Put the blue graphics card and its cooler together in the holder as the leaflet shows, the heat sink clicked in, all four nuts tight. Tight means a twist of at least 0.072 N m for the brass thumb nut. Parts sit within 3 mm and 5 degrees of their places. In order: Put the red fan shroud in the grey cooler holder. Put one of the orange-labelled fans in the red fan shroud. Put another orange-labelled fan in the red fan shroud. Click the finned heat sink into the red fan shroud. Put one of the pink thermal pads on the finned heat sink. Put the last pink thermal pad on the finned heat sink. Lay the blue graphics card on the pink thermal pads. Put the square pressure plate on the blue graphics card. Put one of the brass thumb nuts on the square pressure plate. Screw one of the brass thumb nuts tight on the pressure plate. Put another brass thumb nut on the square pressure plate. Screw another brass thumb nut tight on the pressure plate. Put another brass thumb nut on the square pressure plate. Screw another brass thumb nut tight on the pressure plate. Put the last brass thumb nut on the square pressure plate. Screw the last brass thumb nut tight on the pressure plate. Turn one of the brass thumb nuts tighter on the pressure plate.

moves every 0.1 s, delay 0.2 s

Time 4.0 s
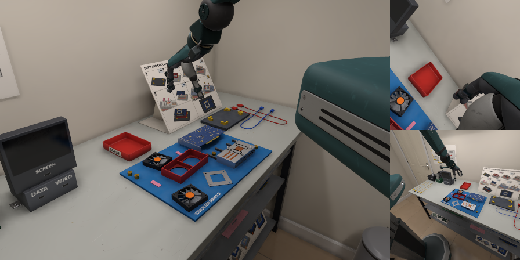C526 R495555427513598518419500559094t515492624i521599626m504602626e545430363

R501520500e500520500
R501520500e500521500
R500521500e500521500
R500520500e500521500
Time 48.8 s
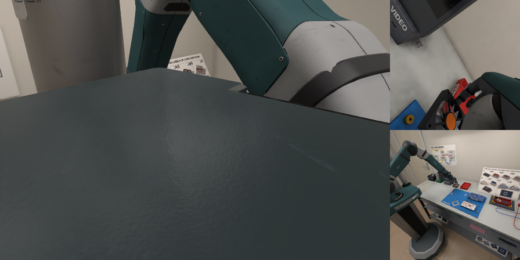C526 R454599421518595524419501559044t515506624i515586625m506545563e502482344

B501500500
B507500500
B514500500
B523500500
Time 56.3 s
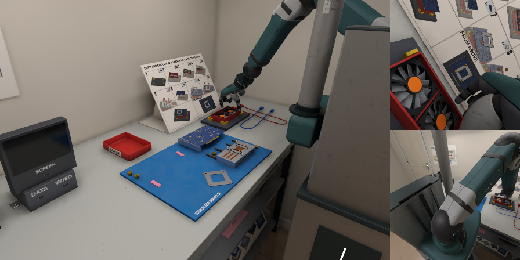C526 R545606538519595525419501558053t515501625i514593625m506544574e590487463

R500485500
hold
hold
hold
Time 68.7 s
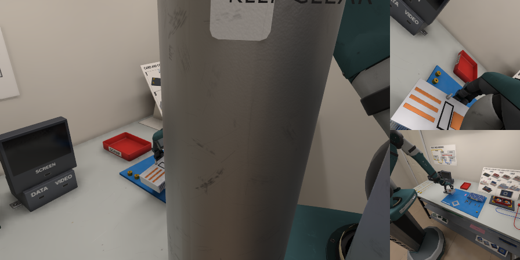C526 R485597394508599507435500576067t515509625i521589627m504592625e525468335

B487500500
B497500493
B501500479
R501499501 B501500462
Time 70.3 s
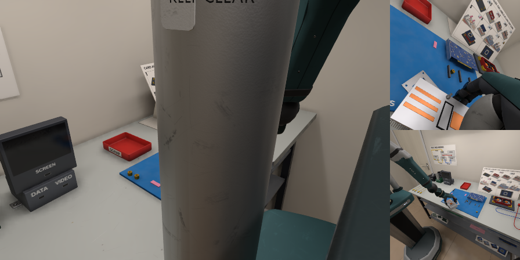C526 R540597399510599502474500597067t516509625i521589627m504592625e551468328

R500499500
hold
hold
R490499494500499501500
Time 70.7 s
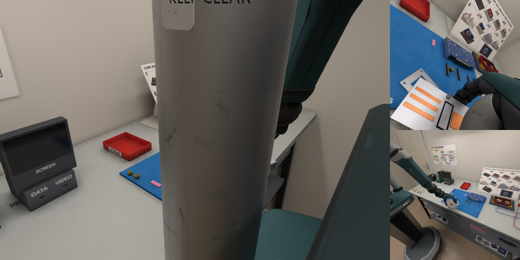C526 R540597399510599502474500597067t516509625i521589627m504592625e551468328

R478499488499497501500t499525497i500485500
R466498483499495502500
R459498479499494503500
R455498477498493503500
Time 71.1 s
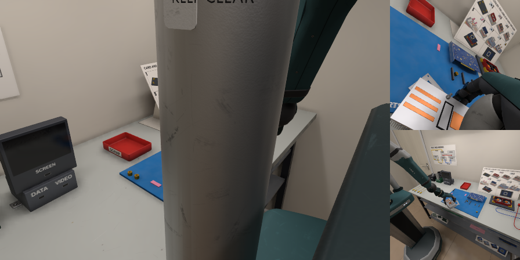C526 R534597396509600502471501596067t516509625i521588627m504592625e549467327

R453499475497493503500
R452499473497492503500
R453499471498492503500
R455498468498493503500
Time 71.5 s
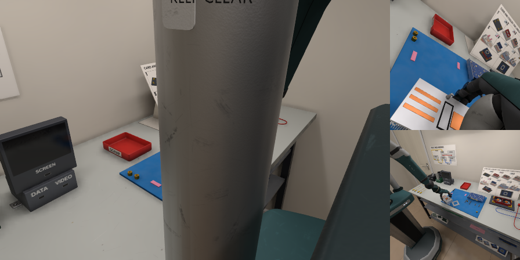C526 R516597387505600500462502593067t515509625i521588627m504592625e542466323

R456498466497493503500
R457498464497492503500
R459499463497492503500
R462499464497493502500
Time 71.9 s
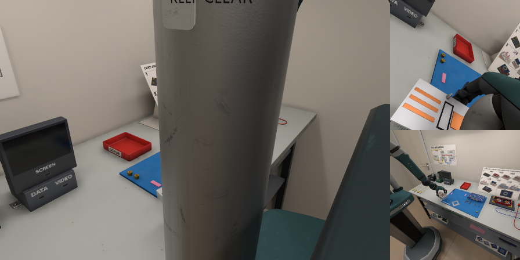C526 R498597374502600497452504588067t515509625i521588627m504592625e534464318

R465499466497493502500
R472498472498494502500
R479498479498496501500
R488499488
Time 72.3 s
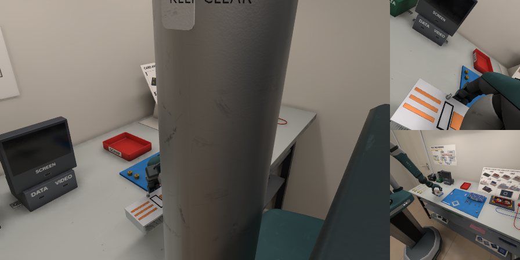C526 R484597360500600493443505582067t515509625i521588627m504592625e528464313

hold
hold
hold
R499508499t501525497
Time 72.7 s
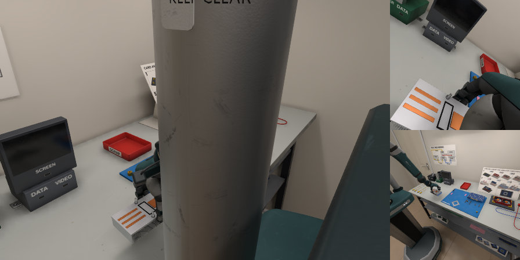C526 R480596356499600492441506580067t515509625i521588627m504592625e526463311

R500518499
R500526500500500500500
R500527500
R500524500
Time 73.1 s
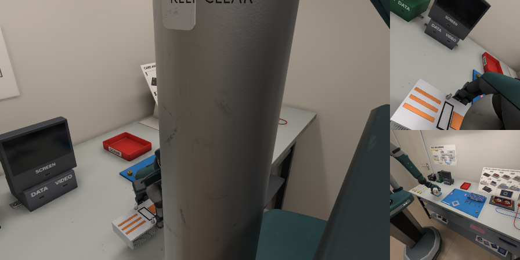C526 R480602356499600492441506580067t515509625i521588627m504592625e524466313

R500519500
R501515500
R501512499
R501507499
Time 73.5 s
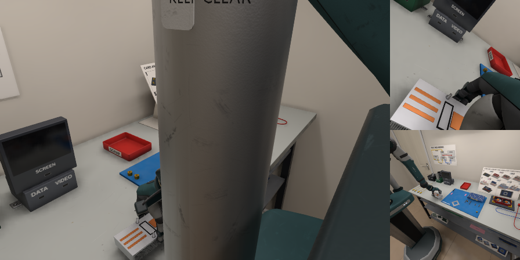C526 R480611356499600492441506580067t515509625i521588627m504592625e518473319

R500502500
hold
hold
R501500500501502503500t502520498i499489500m499491499
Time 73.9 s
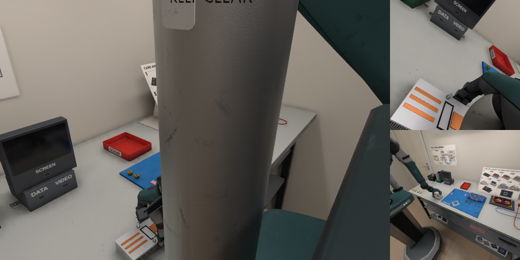C526 R480614356499600492441506580067t515508625i521588627m504592625e516475321

R501499499501505506500t501517499i499491500m499492500
R502500499500508507500t501514499i500493500m500493500
R502500500499510508500t502513499i500494500
R503500501497512508500t501512499
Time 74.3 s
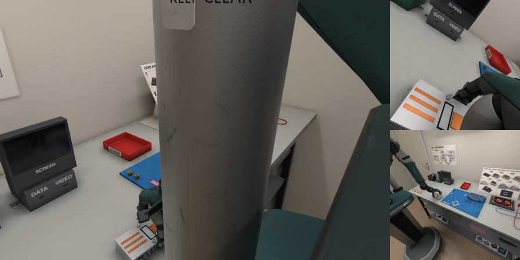C526 R480614356493600493444502583067t515508625i521588627m504592625e516476321

R503501501496512508500t502511500i500495501m500494500
R503501500497512509500t502510500i500496500
R502500500497511509500
R503501500497511509500i499496500
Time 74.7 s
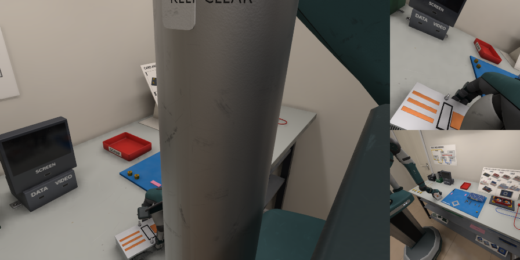C526 R480614356481598491458501591068t515508624i521589627m504592625e516477323

R503501500497511509500t502512499i499493499m500491499
R503501500498511509500
R503501500498511510500i500494500
R503501500498511510500m500493500
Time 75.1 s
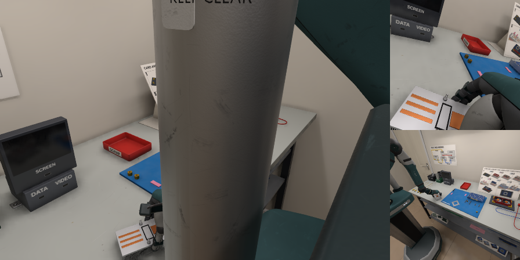C526 R480614355468594491473500596067t516507624i521588626m504591625e516478324

R503501499498510510500t501513500
R503501499499509511500
R503501499499509511500
R502501500499507509500
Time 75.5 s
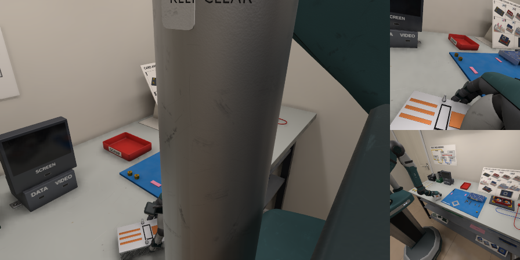C526 R480614355453588494487500599067t515507624i521588626m504591625e515481326

R502501500499505507500
R501501500500503504500
R501500500
hold
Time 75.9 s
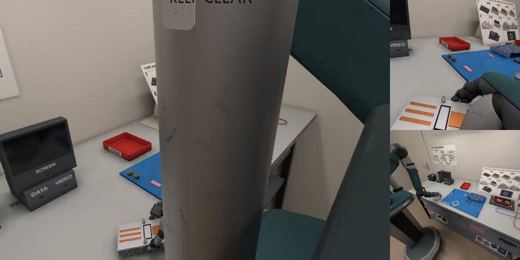C526 R481614355443582498497500600067t515507624i522588626m504591625e514485328

hold
R500501500t502509500i499496500m500495500
Rt500503500i500499500m500498500
Rt500499500i500501500m500501500
Rt500497500i500503500m500503500
Rt500495500i500505500m500505500
Rt500485500i500513499m500512500
Rt500488500i500510499m500507500
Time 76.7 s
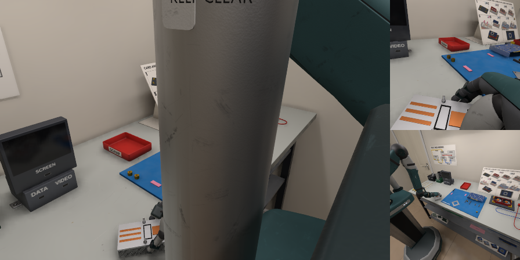C526 R481614355443582499497500600071t515506624i521590626m504593625e513485329

Ri500504499
Rt500499500
Ri499500500
Ri500501500
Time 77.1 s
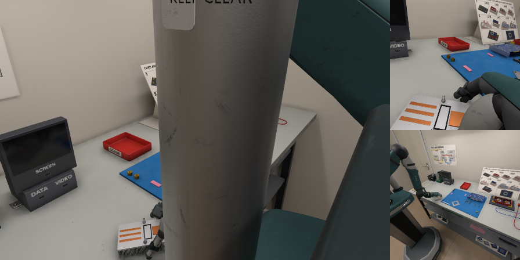C526 R481614355442582499497500600094t515492624i522601626m504601625e513485329

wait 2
R500487500t500502500i500498500m500499500
R500474501t500507501i500495501m500497500
R501465501t500502500i500499500m500499500
R504465502500501499500t500506501i500496501m500497500
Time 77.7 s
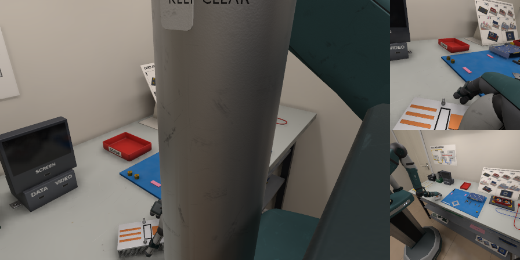C526 R481611355442582499497500600091t515494625i521599626m504601625e514484328

R512471510501502497500t500498499i500501499m500499500
R522480519502503495500
R533490528502504493500
R540496533503505491500i500501500
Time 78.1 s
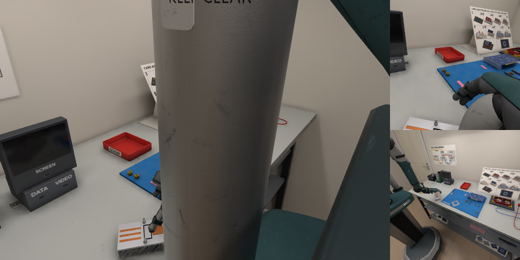C526 R484598358444583501499499600085t515498625i521597626m504598625e523471320

R544500535503505490500
R546500534502505490500
R549500533502505490500
R551500530501505490500
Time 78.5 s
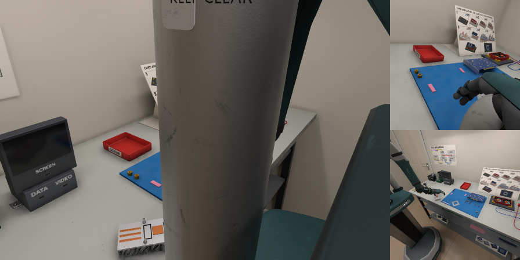C526 R500597371455589507505495600088t515495624i521598625m504598625e533467321

R553501528501505490500
R554501525500505490500
R556501522500505490500
R557500519500505491500
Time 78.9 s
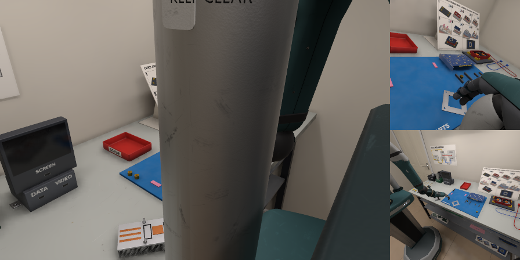C526 R521597384469594511511492599088t515495624i521598625m504598625e543467325

R557500516499504491500
R558501513498504491500
R559501510498504491500
R560501507498504491500
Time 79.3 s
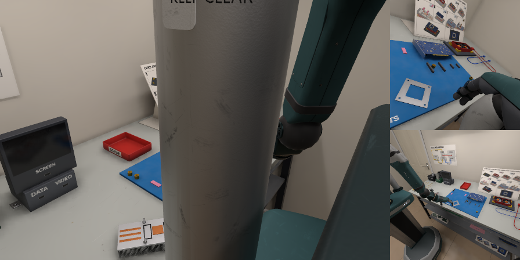C526 R543598391482598511516492598088t515495624i521598625m504598625e553466326

R559501504497504491500
R560500502497504492500
R559500498497504492500
R559501495497503492500
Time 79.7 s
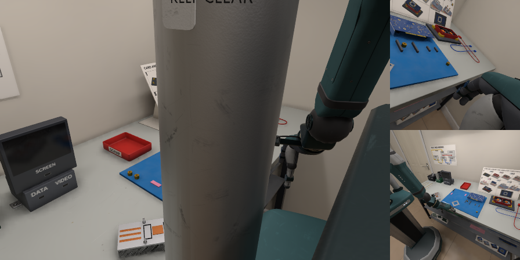C526 R567598394494600508521494598088t515495624i521598625m504598625e562467327

R559501492496503492500
R559501490495503493500
R556500489495503494500
R552500489496503494500
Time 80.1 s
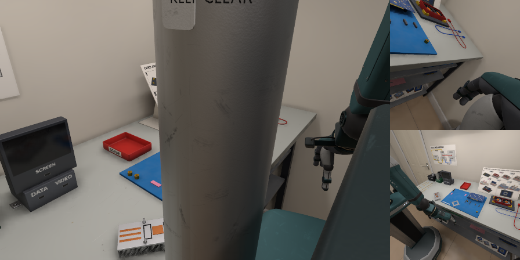C526 R591598392505600503525496597088t515495624i521598625m504598625e572467326

R543500491497502495500
R532501493498502497500
R518501495498501498500
R508500497
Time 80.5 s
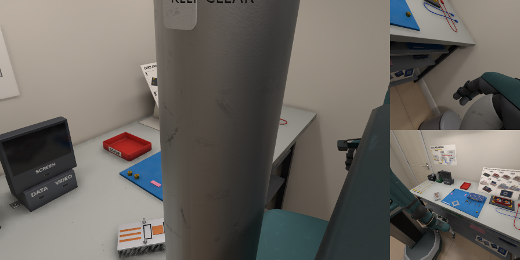C526 R610599388512599497528500596088t515495624i521598625m504598625e580468324

hold
hold
hold
R500500500
B500500495
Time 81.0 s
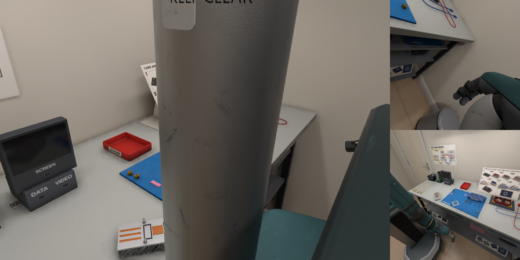C526 R613599387513599496529501596088t515495624i521598625m504598625e582469323

B500500482
R501500500 B500500464
B500500448
R501500499 B500500438
B500500435
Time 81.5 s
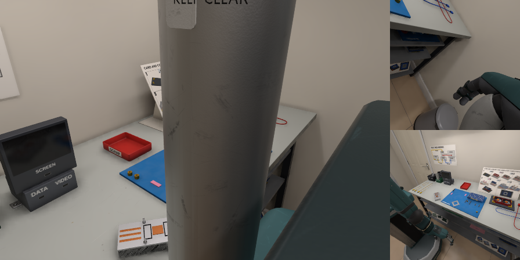C526 R619599384513599495534500594088t515495624i521598625m504598625e585469322

B500500439
B500500449
B500500466
B499500485
